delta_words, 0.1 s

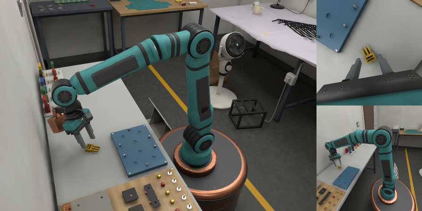R -253 735 721, 28 95 -12, -38 0 -93, 48. Base. Camera 1632, 2 60 80, 100 -4 0

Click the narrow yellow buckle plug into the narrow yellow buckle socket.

R left 2 down 9 ccw 15 B500500500
